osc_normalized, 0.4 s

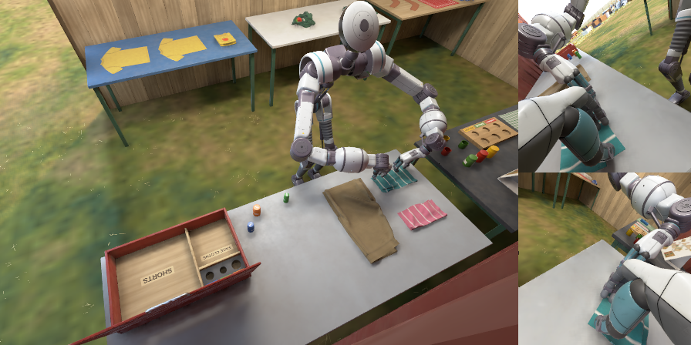R 620 28 21, 0 -1 -100, -17 99 -1, 37, tips 21 29 153, 30 87 155, 6 87 154. L 624 206 21, 0 0 -100, 14 99 0, 38, tips 21 -29 153, 30 -87 154, 6 -87 154. Base. Camera 1280 -1078 1369, -57 25 -78, 39 92 0

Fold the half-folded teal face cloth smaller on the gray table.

[0.001, 0.000, -0.012, 0.000, 0.000, 0.000, 0.34, -0.001, -0.007, 0.006, 0.000, 0.000, 0.000, -0.007, 0.009, 0.006, 0.000, -0.001, -0.022, 0.000, 0.000, 0.000, 0.36, 0.000, 0.000, 0.000, 0.000, 0.002, 0.006, 0.000, -0.007, 0.005, 0.000, 0.000, 0.000]
